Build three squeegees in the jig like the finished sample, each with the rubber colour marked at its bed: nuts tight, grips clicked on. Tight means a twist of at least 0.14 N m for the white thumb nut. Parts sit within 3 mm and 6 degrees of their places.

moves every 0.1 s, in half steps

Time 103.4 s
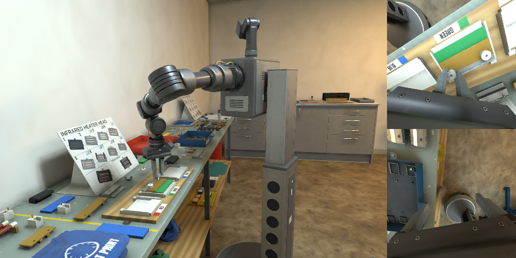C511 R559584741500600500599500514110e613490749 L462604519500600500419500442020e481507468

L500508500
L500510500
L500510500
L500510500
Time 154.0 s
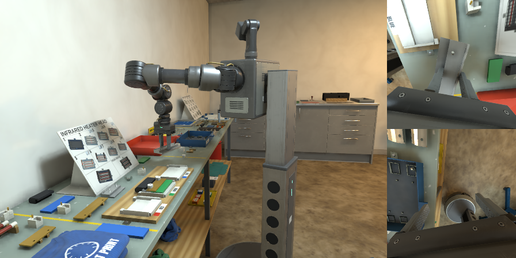C511 R558584740500600500599500515110e613491749 L461594595500600501416500554038e439498545

B500500534
R496498498 L499498497 B500500549
L498500495 B500500559
R495498496 L498500495500498500500 B500500565
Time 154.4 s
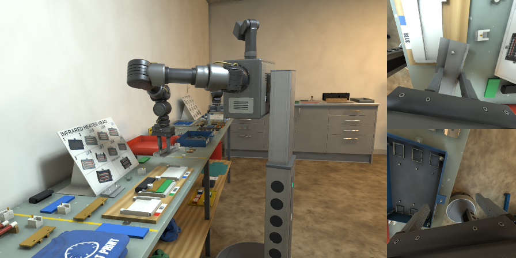C511 R535584735500600500595500530110e592491752 L461594575500600500408500540038e447498526

B500500566
L503498499 B500500560
B500500551
B500500537
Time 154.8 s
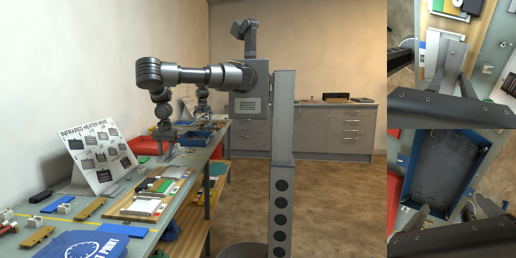C511 R511584724500600500589500546110e562491750 L466594555500600500403500523038e461498502

R504500502 L501498503 B500500519
hold
R505500504 L500496504
L500496504
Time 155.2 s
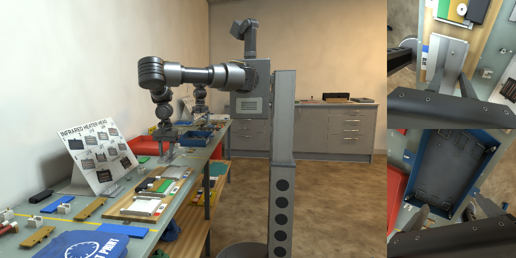C511 R509584723500600500588500548110e557491750 L467594553500600500402500522038e464498498

hold
R499500497
hold
hold
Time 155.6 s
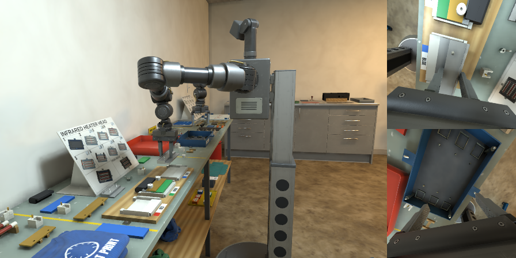C511 R509584723500600500588500548110e557491750 L467594553500600500402500522038e464498499

hold
L502530501
L502560501
L502564501
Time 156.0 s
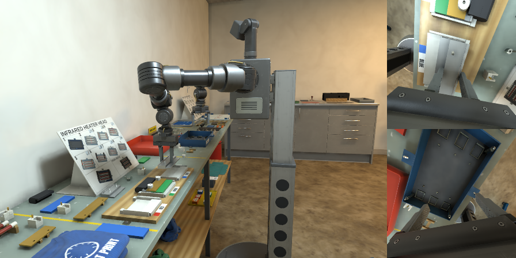C511 R509584723500600500588500547110e557491750 L467602553500600500402500522038e463502500

L500548500
L500524500
hold
L502498501
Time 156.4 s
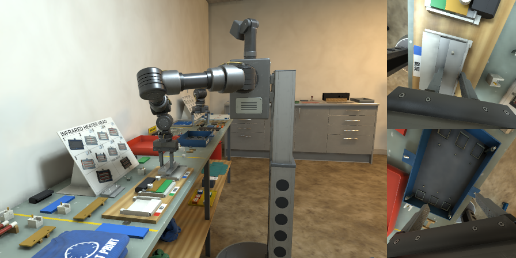C511 R509584723500600500588500547110e557491750 L467606553500600500402500522038e463507500

hold
hold
L501500498
L502504496499502497500
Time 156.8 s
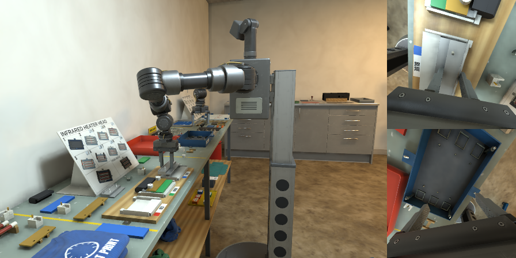C511 R509584723500600500588500547110e557491750 L467607553500600500402500522038e463507500

L502506496
L501504498
L500502500
L500504500
